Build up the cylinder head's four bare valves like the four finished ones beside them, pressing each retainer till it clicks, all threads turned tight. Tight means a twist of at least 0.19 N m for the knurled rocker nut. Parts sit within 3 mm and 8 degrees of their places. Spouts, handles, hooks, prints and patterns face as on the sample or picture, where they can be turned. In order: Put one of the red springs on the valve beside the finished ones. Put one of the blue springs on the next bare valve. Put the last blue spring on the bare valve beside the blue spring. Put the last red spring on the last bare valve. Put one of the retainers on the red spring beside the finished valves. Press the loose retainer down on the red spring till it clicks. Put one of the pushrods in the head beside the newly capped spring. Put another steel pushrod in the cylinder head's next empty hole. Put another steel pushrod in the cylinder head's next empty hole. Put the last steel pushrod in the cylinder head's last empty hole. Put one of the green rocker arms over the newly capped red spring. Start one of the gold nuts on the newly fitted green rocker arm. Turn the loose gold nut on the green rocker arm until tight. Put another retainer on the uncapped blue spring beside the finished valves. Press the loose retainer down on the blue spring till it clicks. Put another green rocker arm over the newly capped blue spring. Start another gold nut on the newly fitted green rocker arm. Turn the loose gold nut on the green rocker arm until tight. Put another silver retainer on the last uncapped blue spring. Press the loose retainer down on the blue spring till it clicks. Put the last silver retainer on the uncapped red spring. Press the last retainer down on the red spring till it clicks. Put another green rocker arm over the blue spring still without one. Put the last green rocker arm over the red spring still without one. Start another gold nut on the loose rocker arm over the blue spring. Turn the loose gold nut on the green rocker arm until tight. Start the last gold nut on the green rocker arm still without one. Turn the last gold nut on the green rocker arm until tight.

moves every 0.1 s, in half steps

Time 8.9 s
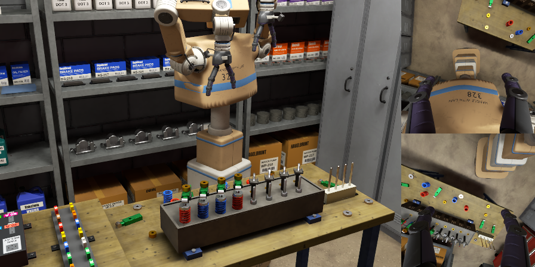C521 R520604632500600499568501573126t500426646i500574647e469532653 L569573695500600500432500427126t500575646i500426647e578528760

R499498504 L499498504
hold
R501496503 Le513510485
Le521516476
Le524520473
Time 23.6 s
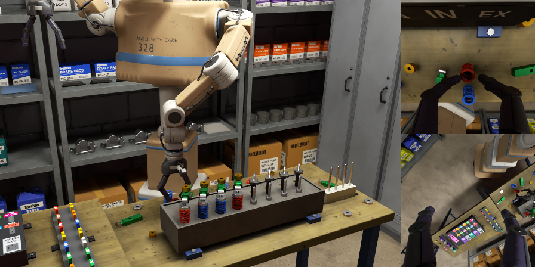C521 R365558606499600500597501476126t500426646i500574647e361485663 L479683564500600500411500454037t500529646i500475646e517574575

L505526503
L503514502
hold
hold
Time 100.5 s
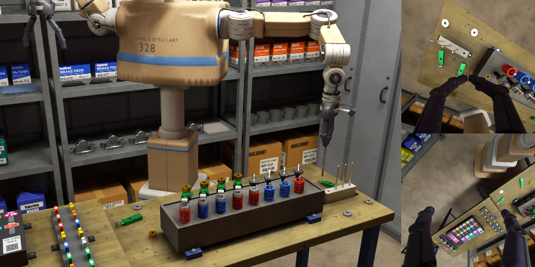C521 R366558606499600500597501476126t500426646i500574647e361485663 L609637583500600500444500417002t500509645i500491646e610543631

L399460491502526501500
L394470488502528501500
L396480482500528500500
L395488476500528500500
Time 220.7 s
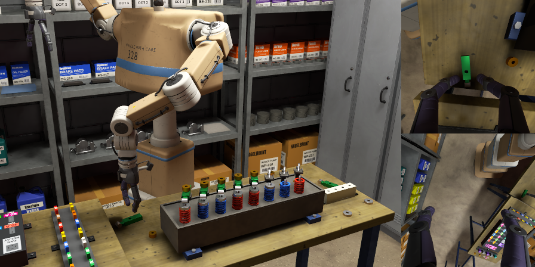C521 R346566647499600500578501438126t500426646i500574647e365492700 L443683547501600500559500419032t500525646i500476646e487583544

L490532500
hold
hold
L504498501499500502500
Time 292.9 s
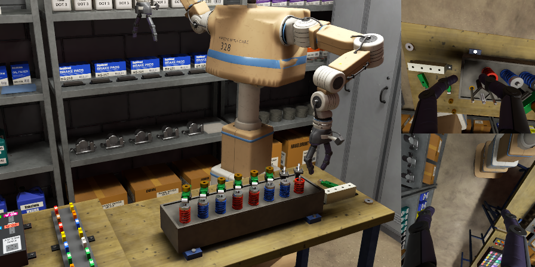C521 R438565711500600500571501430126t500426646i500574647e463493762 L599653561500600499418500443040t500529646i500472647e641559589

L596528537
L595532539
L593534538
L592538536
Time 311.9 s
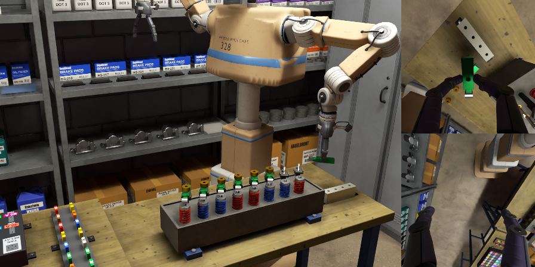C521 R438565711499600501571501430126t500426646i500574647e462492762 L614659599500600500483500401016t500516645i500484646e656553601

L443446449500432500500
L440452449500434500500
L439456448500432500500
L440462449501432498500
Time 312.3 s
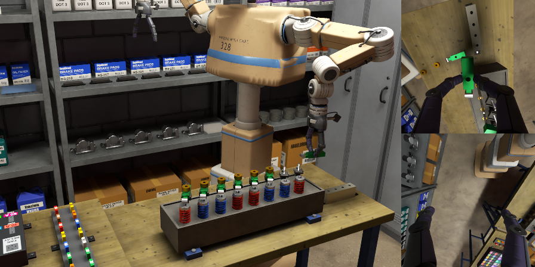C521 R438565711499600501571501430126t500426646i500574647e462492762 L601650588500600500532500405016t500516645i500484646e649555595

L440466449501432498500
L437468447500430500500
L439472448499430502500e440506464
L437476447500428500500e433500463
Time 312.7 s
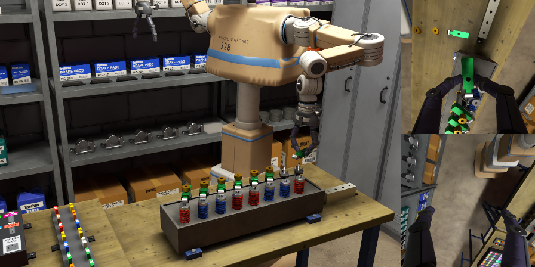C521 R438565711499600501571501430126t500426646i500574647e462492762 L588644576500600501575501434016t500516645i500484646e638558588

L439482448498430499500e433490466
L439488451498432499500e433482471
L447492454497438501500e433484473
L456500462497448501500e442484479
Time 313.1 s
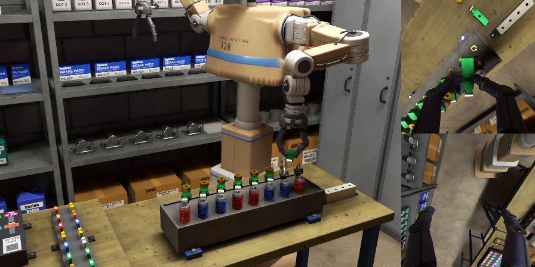C521 R438565711499600501571501430126t500426646i500574647e462492762 L576642565500600500597500475016t500516645i500484646e624556582

L468512473499462502500e453492484
L479518481500474500500
L487516491500484500500
L496508499
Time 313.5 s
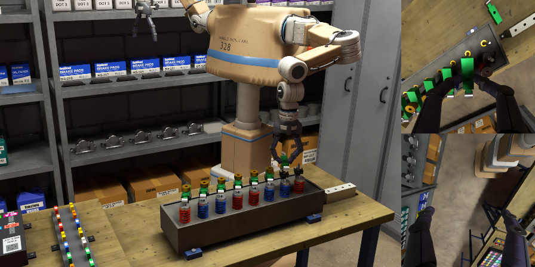C521 R438565711499600500571501430126t500426646i500574647e462492763 L571646561500600501600500493016t500516645i500484646e617555580

L501500503497500501500
hold
hold
L501500503
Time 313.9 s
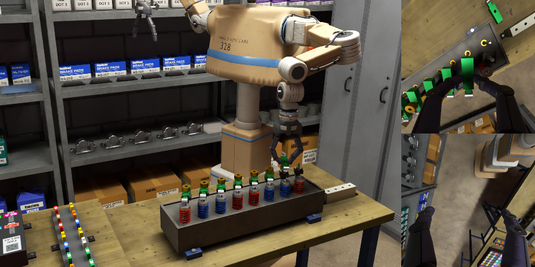C521 R438565711499600500571501430126t500426646i500574647e462492763 L572646561500600500600500492016t500516645i500484646e617555580

L501504503
L501516503
L501526503
L501528503
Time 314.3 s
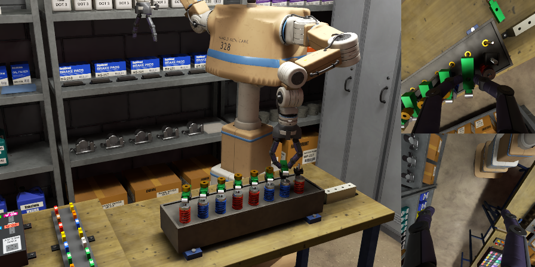C521 R438565711499600500571501430126t500426646i500574647e462492762 L572651561500600500600500492016t500517645i500484646e616557580

L502524501
L502514504
hold
L502498504
hold
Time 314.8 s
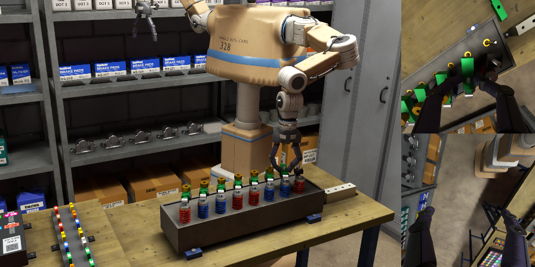C521 R438565711499600500571501430126t500426646i500574647e462492762 L572654561500600500600500492016t500517645i500484646e615559580

Lt500485494i500523490
L501500503t500495498i500508497
Lt500501500i500499500
Lt500503500i500497500
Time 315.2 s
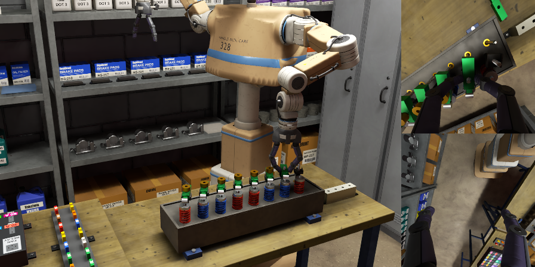C521 R438565711499600500571501430126t500426646i500574647e462492762 L572654561500600500600500492019t500519646i500483646e615559580

Lt500504500i500494501
Lt500506500i500493500
Lt500504500
Li500497500
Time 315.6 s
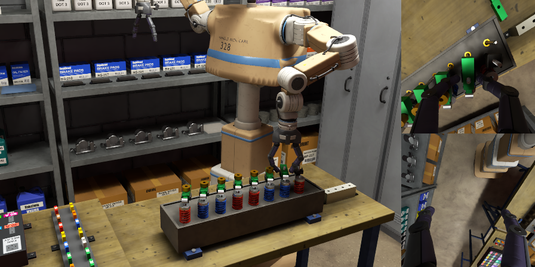C521 R438565711499600501571501430126t500426646i500574647e462492762 L572654561500600500600500492032t500525646i500476646e615559580

hold
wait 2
L502492501
L502486504
L506472509500510500500
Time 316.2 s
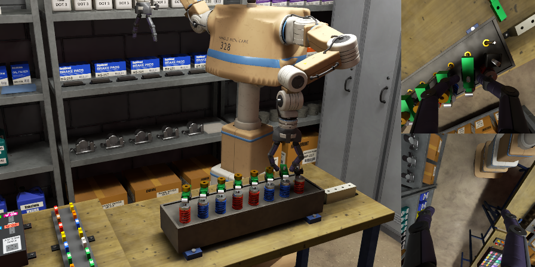C521 R438565711500600501571501430126t500426646i500574647e462492762 L572653561500600500600500491032t500525646i500476646e616559580

L511458515500524500500
L520454528500546500500
L528462541500566500500
L533476547500576500500
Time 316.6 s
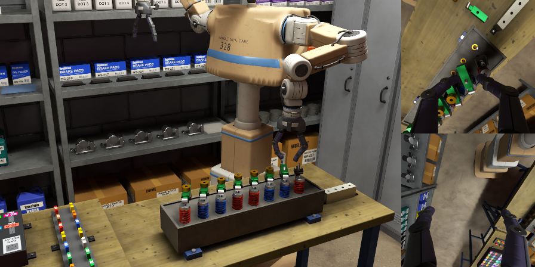C521 R438565711500600501571501430126t500426646i500574647e462492762 L575645566500600499592500462032t500525646i500476646e622555581

L535488548501580498500
L535498548501582498500
L533504547503580499500e531496512
L535510548500580500500e528500512
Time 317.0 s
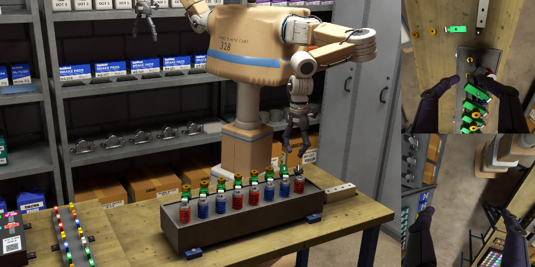C521 R438565711500600501571501430126t500426646i500574647e462492762 L584645577500600500549500413032t500525646i500476646e631554584

L533516547500580500500e528500512
L535522548500580500500e527506514
L533526547500578500500
L535534548501578498500
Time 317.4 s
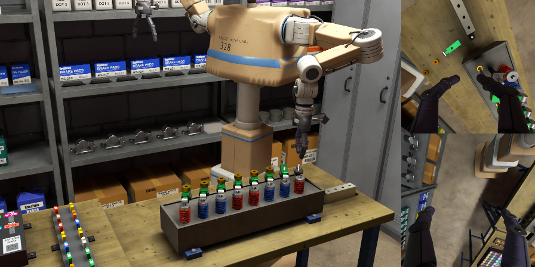C521 R438565711500600500571501430126t500426646i500574647e462492762 L591651587500600499492499400032t500525646i500476646e637555587

L533540547500578500500
L533548544500576500500
L533556544500576500500
L531570543500572500500
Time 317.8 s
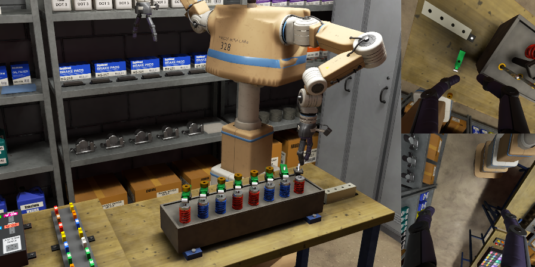C521 R438565711500600500571501430126t500426646i500574647e462492762 L598663596500600500441500420032t500525646i500476646e640559589

L527582538500564500500
L521592529500552500500
L515592520499536502500
L510580514501522503500
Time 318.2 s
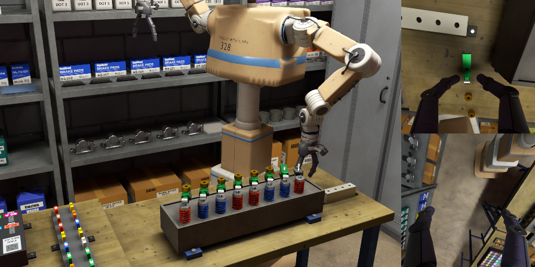C521 R438565711500600500571501430126t500426646i500574647e462492762 L602682602501600500417501444032t500525646i500476646e635568588

L504554508501510503500
L502528504
hold
L501498503
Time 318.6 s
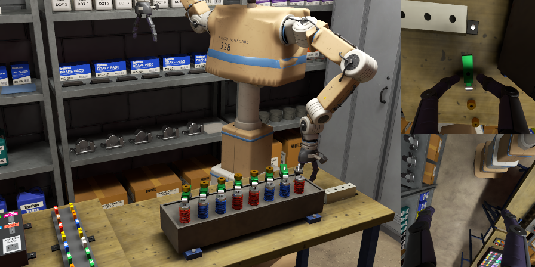C521 R438565711499600500571501430126t500426646i500574647e462492762 L602688602500600500416500446032t500525646i500476646e632572588

hold
L499498502
L499510502
L501522503
L501524503498498499500
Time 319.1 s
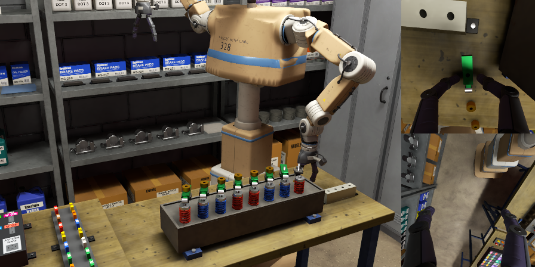C521 R438565711499600500571501430126t500426646i500574647e462492762 L602691602500600500416500446032t500525646i500476646e631574588

L501518503
L501510503
hold
L502498501
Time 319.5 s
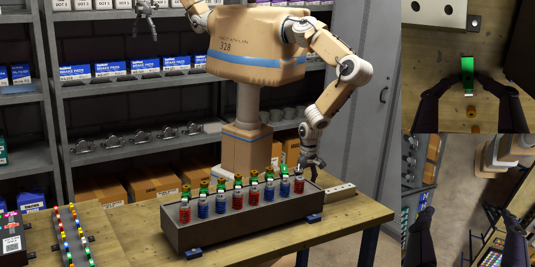C521 R438565711499600500571501430126t500426646i500574647e462492762 L602694602500600500416500445032t500525646i500476646e629576588

hold
Lt500495500i500504500
hold
Lt500495500i500504500
Lt500495500i500504500
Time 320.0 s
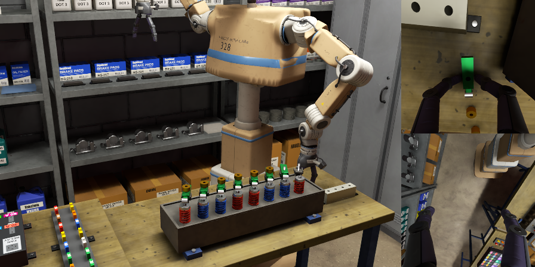C521 R438565711499600500571501430126t500426646i500574647e462492762 L602694602500600500416500445023t500520646i500480646e629576588

Lt500496500i500504500
Lt500495500i500504500
Lt500496498i500505498
Lt500489495i500517493
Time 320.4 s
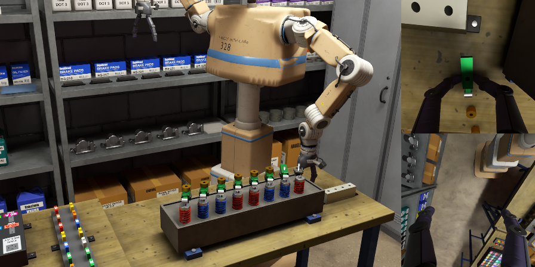C521 R438565711499600500571501430126t500426646i500574647e462492762 L602694602500600500416500445018t500517646i500482646e629576588

Lt500482491i500528486
Lt500480491i500530485
L501494503t500480491
L499472502
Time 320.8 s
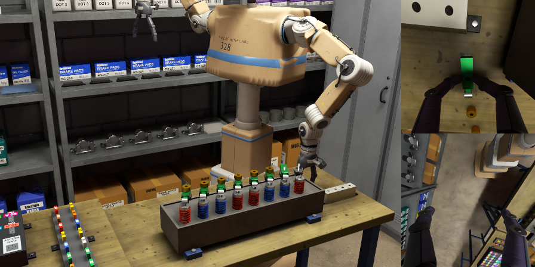C521 R438565711499600501571501430126t500426646i500574647e462492762 L602693602500600500416500445016t500515645i500483646e629576588

L498444499500496500500
L498416496500488500500
L496398492500478500500
L493392485500464500500
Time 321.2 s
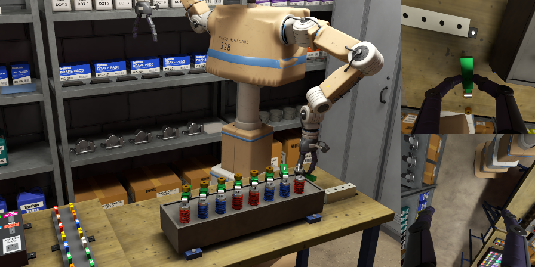C521 R438565711499600501571501430126t500426646i500574647e462492762 L601675601500600500423500436016t500515645i500483646e638566589

L490398479500452500500
L486408471501438498500
L484420467501430498500
R501498503 L483432464501424498500
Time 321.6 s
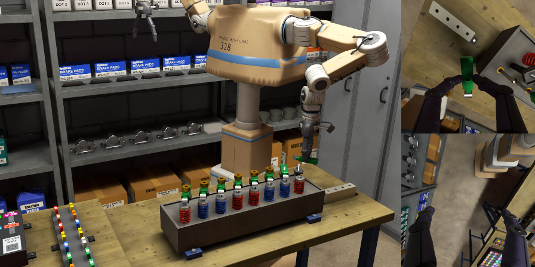C521 R438565711499600501571501430126t500426646i500574647e462492762 L598657594500600500460500408016t500515645i500483646e643559591

L482444463500422500500
L482454463500420500500
L481462465500420500500
L481468465500418500500
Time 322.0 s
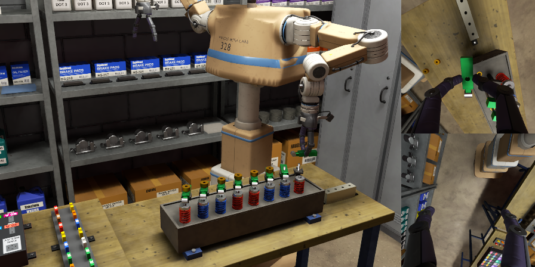C521 R438565711499600501571501430126t500426646i500574647e462492762 L594648586499600500518500402016t500515645i500483646e642556590

L482474463500420500500
L482480463500418500500e475492483
L482484463500420500500
L482488463500420500500
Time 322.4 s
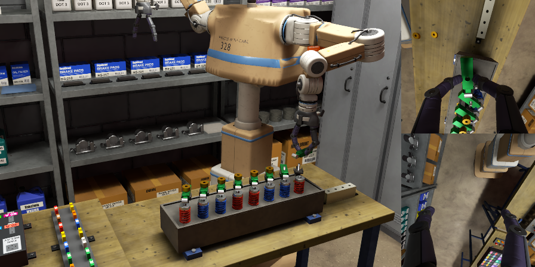C521 R438565711499600501571501430126t500426646i500574647e462492762 L590644577499600500570500429016t500515645i500483646e639555588

L482492463500418500500
L481498465498420499500
L484502467498426499500
L487506474500440500500
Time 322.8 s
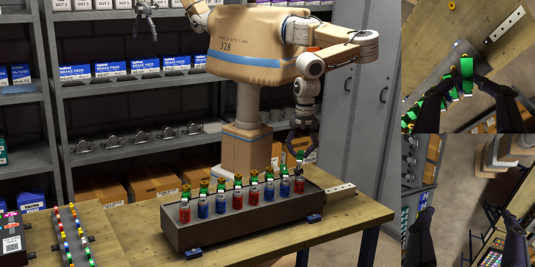C521 R438565711499600500571501430126t500426646i500574647e462492762 L586645569500600500598500478016t500515645i500483646e633556585

L490508483499456502500
L495504494497478501500
L500498500
L501496503500500500500
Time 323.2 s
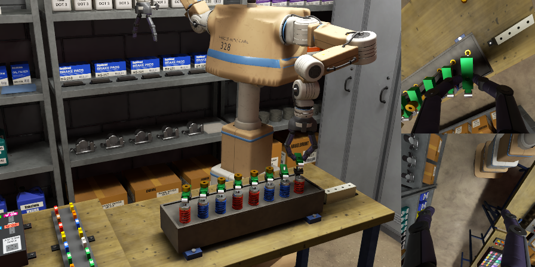C521 R438565711499600501571501430126t500426646i500574647e462492762 L585646567500600500600500492016t500515645i500483646e631556584

hold
L501496503
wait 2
L502496504
hold
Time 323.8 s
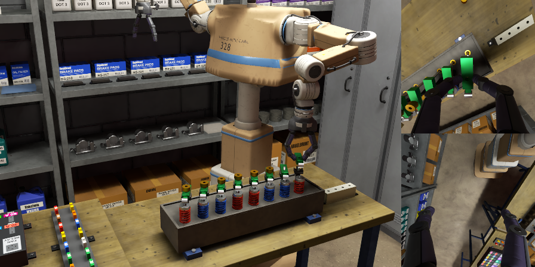C521 R438565711499600501571501430126t500426646i500574647e462492762 L585646567500600500600500492016t500515645i500483646e631556584

hold
hold
L502500504
L502506504
L502518504
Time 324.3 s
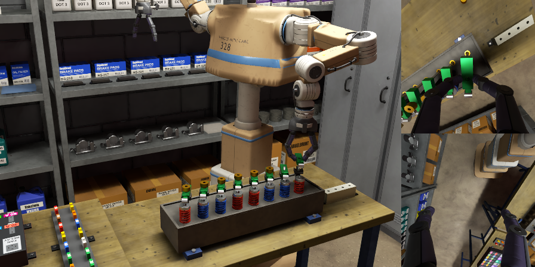C521 R438565711499600500571501430126t500426646i500574647e462492762 L586647568500600500600500492016t500515645i500483646e631557584

L502528504
L501530503
L501524503
L501512503
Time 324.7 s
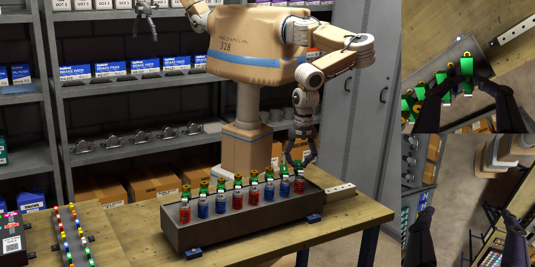C521 R438565711499600501571501430126t500426646i500574647e462492762 L586653568500600500600500492016t500515645i500483646e630559584

hold
hold
Lt500485494i500523490
Lt500495498i500508497
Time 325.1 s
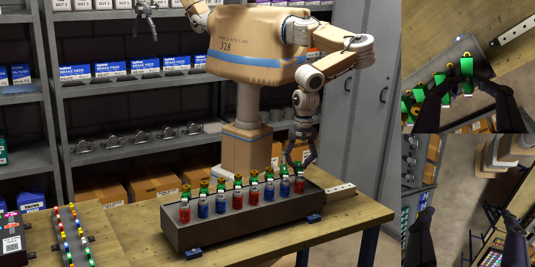C521 R438565711499600500571501430126t500426646i500574647e462492762 L586654568500600500600500492016t500515645i500483646e630559584

L501498503t500501500i500499500
Lt500503500i500497500
Lt500504500i500495500
Lt500509500i500492500
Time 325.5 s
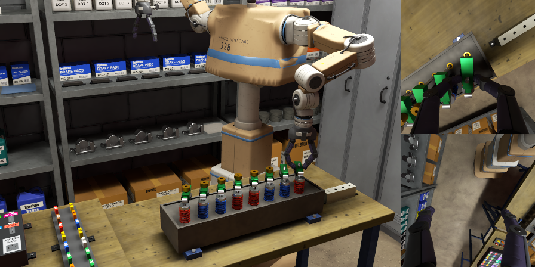C521 R438565711499600500571501430126t500426646i500574647e462492762 L586654568500600500600500492023t500519646i500480646e630559584

Lt500507500i500495500
hold
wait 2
Li500500501
L501492503
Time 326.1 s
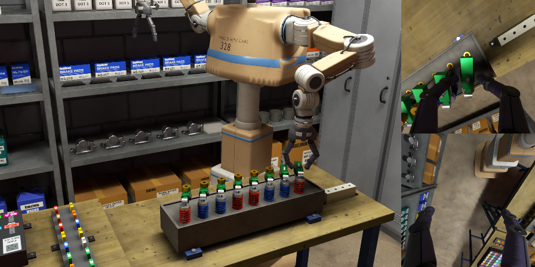C521 R438565711499600501571501430126t500426646i500574647e462492762 L586654568500600500600500492035t500526646i500475646e630559584

L499488504500498500500
L500480514500496500500
L501474530500492500500
L502480560500484500500e514488505
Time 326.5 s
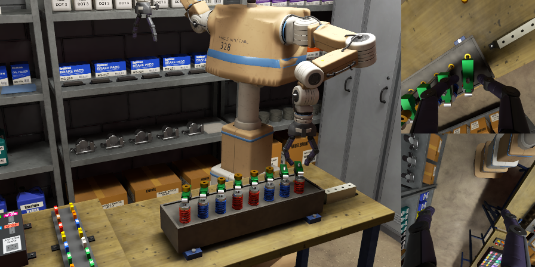C521 R438565711499600501571501430126t500426646i500574647e462492762 L586651571500600500600500495035t500526646i500475647e632558585

L504494586500476500500
L504510600500474500500
L504524603502472501500
L504534600502472501500
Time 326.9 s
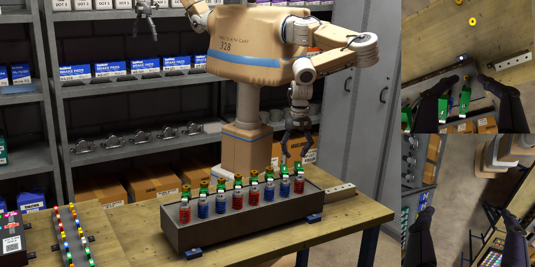C521 R438565711499600501571501430126t500426646i500574647e462492762 L586652588500600499599500511034t500526646i500475647e634559585

L506542594500474500500
L504550593500476500500
L503558587502476501500
L504566578502478501500
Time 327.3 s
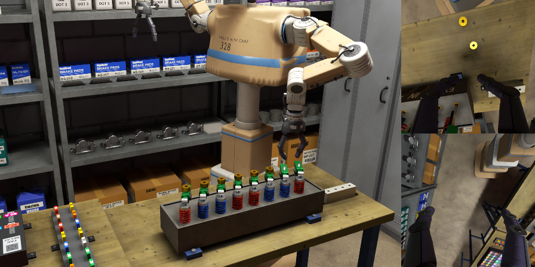C521 R438565711500600501571501430126t500426646i500574647e462492762 L587664609500600500595500532034t500526646i500475647e627568584

L504572568502482501500e463556504
L503578556500486500500
L502580540500490500500
L503566524
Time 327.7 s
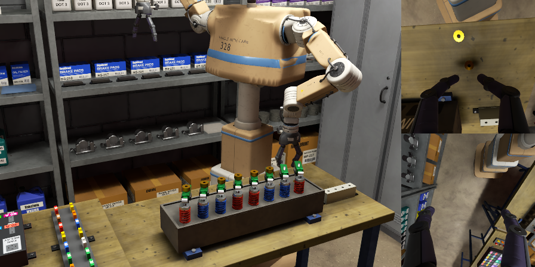C521 R438565711500600500571501430126t500426646i500574647e462492762 L588681621501600500591499543035t500526646i500475647e620581586

L503546509501498503500
L501524503
hold
hold
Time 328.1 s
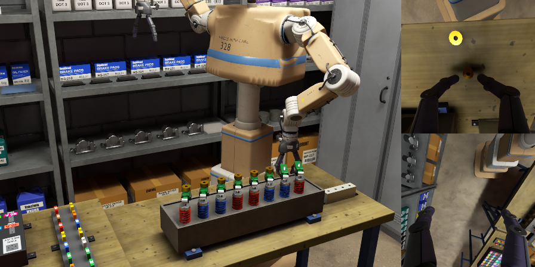C521 R438565711499600500571501430126t500426646i500574647e462492762 L588688622500600500590500543035t500526646i500475647e620585588

hold
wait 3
L503498499
hold
hold
